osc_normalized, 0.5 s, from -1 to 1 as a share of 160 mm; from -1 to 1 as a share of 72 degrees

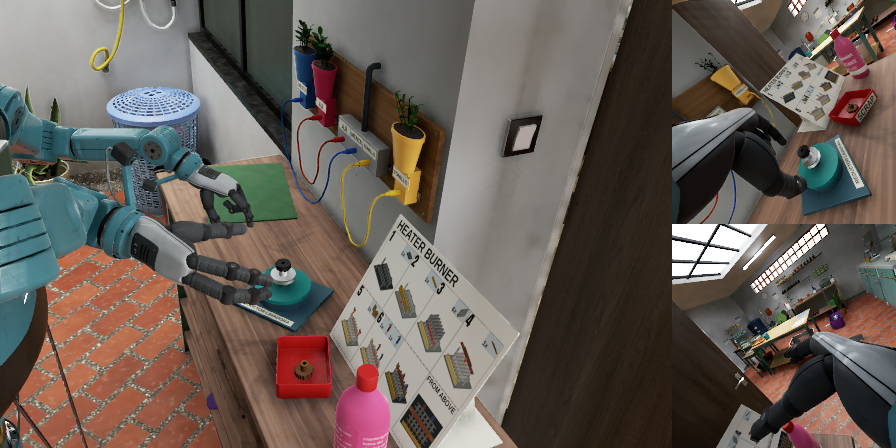R 507 -108 449, 92 30 -25, 31 -95 -3, 96, tips 15 -12 123, 21 106 124, 4 106 125. L 438 368 187, 32 -11 -94, -89 31 -34, 37, tips 15 -11 124, 15 -82 125, 7 -44 74. Base. Camera 559 -697 877, 7 84 -54, 100 -6 5

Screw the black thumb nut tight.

[0.000, 0.000, 0.000, 0.000, 0.000, 0.000, -1.00, 0.000, 0.000, 0.000, 0.000, 0.000, 0.000, 0.000, 0.000, 0.000, -0.016, 0.003, 0.004, -0.003, -0.002, 0.009, 0.23, 0.000, 0.000, 0.000, 0.000, 0.000, 0.000, 0.000, 0.000, 0.000, 0.000, 0.000, 0.000]
